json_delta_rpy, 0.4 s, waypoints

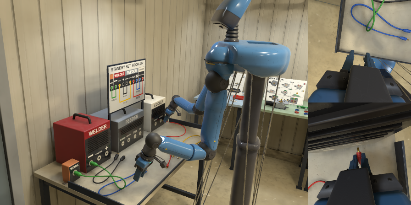R 490 -607 906, 39 -11 -91, -26 -96 0, 13. L 408 398 982, 33 -8 -94, -26 -97 0, 34. Base. Camera 59 1505 1713, 24 -93 -29, -97 -25 3

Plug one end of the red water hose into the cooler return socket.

{"right": {"position": {"x": 17.5, "y": -3.7, "z": -2.0}, "rotation": {"roll": -0.4, "pitch": 0.0, "yaw": -0.2}, "grip": 0.00}, "left": {"position": {"x": 0.1, "y": 1.4, "z": -0.8}, "rotation": {"roll": -0.1, "pitch": -0.1, "yaw": 0.2}}, "base": {"forward": 0.0, "left": 0.1, "turn_left": 0.0}}
